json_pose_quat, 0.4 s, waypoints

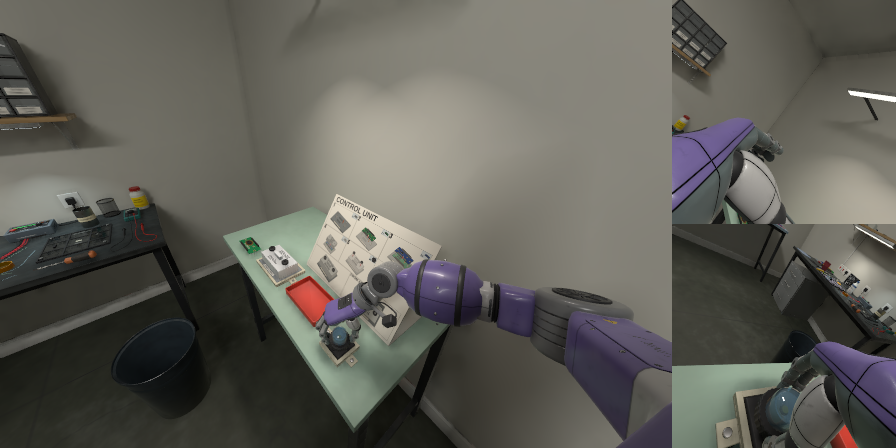R 473 -163 37, -1 -1 -100, 39 92 -1, 48, tips 15 15 124, 24 78 125, 6 78 125, -10 40 59. L 479 311 409, 36 -92 -12, -89 -31 -34, 96, tips 15 12 123, 21 -106 124, 4 -106 125, -13 -107 122. Base. Head -20 30. Camera 140 -31 585, 81 -30 -50, -34 -94 0
{"right": {"position": [0.473, -0.163, 0.037], "rotation": [0.003, -0.202, -0.979, 0.006], "gripper": 0.048, "thumb": [0.015, 0.015, 0.124], "index": [0.024, 0.078, 0.125], "middle": [0.006, 0.078, 0.125], "ring": [-0.010, 0.040, 0.059]}, "left": {"position": [0.479, 0.311, 0.409], "rotation": [0.272, 0.538, -0.523, 0.603], "gripper": 0.096, "thumb": [0.015, 0.012, 0.123], "index": [0.021, -0.106, 0.124], "middle": [0.004, -0.106, 0.125], "ring": [-0.013, -0.107, 0.122]}, "base": [0.000, 0.000, 0.000], "head": [-0.351, 0.523]}

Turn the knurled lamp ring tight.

{"right": {"position": [0.473, -0.161, 0.037], "rotation": [0.000, -0.550, -0.835, 0.003], "gripper": 0.033, "thumb": [0.016, 0.029, 0.122], "index": [0.023, 0.070, 0.124], "middle": [0.006, 0.071, 0.123], "ring": [-0.010, 0.041, 0.057]}}
